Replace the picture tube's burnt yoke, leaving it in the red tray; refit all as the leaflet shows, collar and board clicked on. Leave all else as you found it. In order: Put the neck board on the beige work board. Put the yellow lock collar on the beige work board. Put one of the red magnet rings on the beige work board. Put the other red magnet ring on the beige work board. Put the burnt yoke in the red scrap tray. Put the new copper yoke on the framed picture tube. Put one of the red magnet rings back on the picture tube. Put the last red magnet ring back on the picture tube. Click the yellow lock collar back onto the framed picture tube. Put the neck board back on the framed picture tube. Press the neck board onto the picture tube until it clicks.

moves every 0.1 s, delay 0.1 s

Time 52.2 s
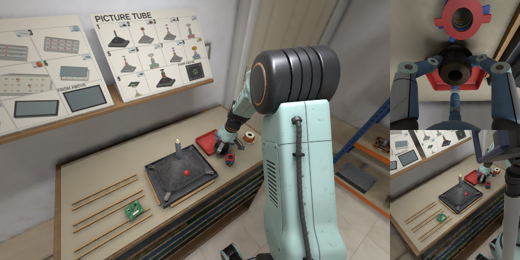C541 R534647391488597520401488496046t500469646i527516646m474516646e537527316

hold
hold
R498505502
R499497502
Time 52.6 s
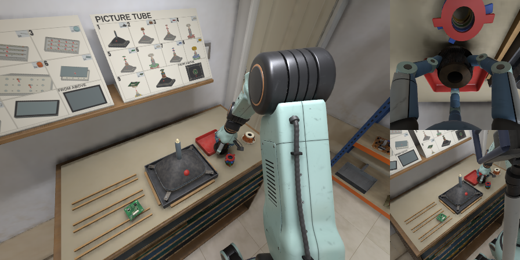C541 R534648391488597520401488495046t500468646i528515645m474515644e537527317

R499489502
R498482502m519490492
R495483508
R491490516
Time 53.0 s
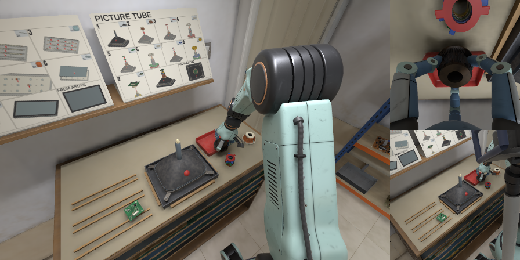C542 R533643392488597520401488496047t500469646i528516646m474515645e537526314

R487496524
R484499527
R486500523
R490499516
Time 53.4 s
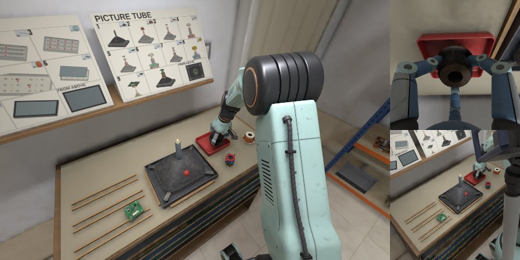C542 R528642402488597519401489496047t500469646i528516646m474515645e535529319

R495499508
R499500502500500500500
hold
hold
R499506502496500497500
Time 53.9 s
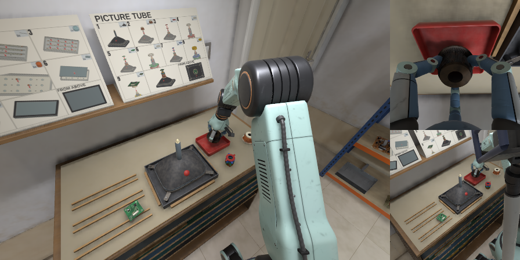C542 R526642405488597519401489496047t500469646i528516646m474515645e534532322

R497514503491500494500
R496519504488499492500
R496520504488500492500
R498517502493500495500
